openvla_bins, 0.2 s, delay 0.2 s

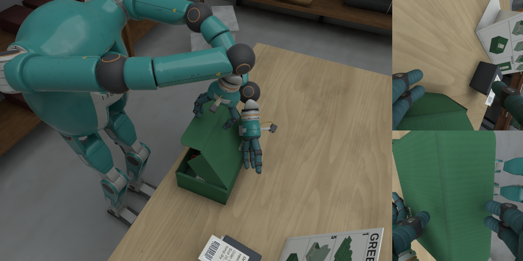R 51 -36 863, -22 56 80, -88 -47 8, 70, tips 0 -45 146, 12 43 147, -12 43 147. L 184 114 913, 7 100 1, 5 1 -100, 88, tips 0 53 146, 12 -52 147, -12 -51 147. Base. Camera 1674, -1 -66 -75

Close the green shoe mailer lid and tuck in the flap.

126 134 138 128 129 127 145 128 128 128 128 128 128 128 128 128 127 127 129 128 128 127 179 128 128 128 128 128 128 128 127 128 128 128 128
